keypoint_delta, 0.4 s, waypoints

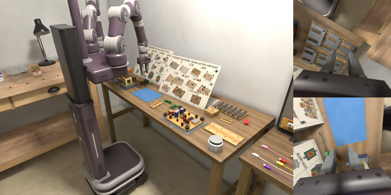R -43 522 1402, 0 100 -1, -81 0 -59, 34. L -408 521 1660, 0 100 -1, -82 1 58, 34. Base. Camera 678, -2 47 88, 100 5 0

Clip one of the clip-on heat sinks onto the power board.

R501500499499500500499500500 L501500499499499500499499500 B515564500
